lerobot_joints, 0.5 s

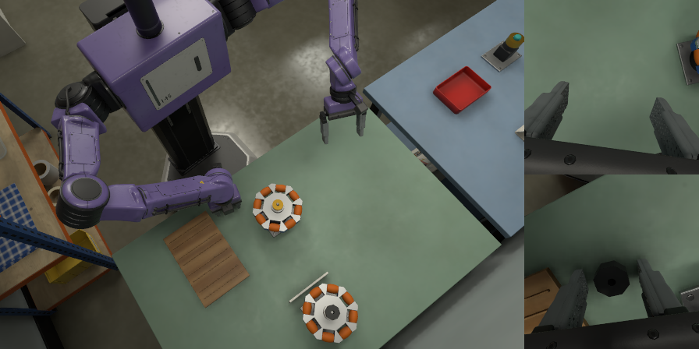R joints 108 27 47 113 77 62 -100, 411 -102 16, 0 0 -100, 30 95 0, 58. L joints 132 75 47 121 71 66 0, 509 273 189, 42 -21 -88, -46 -89 0, 94. Torso joints 765. Base. Camera 755 -202 1133, -30 21 -93, 64 76 -3
{"right_j1.pos": 108.3, "right_j2.pos": 27.1, "right_j3.pos": 47.5, "right_j4.pos": 113.2, "right_j5.pos": 76.7, "right_j6.pos": 62.2, "right_j7.pos": -100.4, "right_grip.pos": 61, "left_j1.pos": 131.8, "left_j2.pos": 74.6, "left_j3.pos": 47.1, "left_j4.pos": 121.4, "left_j5.pos": 71.1, "left_j6.pos": 65.7, "left_j7.pos": 0.3, "left_grip.pos": 100, "t1.pos": 764.9, "forward.pos": 0.0, "left.pos": 0.0, "turn_left.pos": 0.0}

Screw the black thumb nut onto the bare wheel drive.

{"right_j1.pos": 108.2, "right_j2.pos": 27.4, "right_j3.pos": 47.4, "right_j4.pos": 113.5, "right_j5.pos": 76.2, "right_j6.pos": 61.7, "right_j7.pos": -100.0, "right_grip.pos": 23, "left_j1.pos": 131.8, "left_j2.pos": 74.6, "left_j3.pos": 47.1, "left_j4.pos": 121.4, "left_j5.pos": 71.1, "left_j6.pos": 65.7, "left_j7.pos": 0.3, "left_grip.pos": 100, "t1.pos": 764.9, "forward.pos": 0.0, "left.pos": 0.0, "turn_left.pos": 0.0}
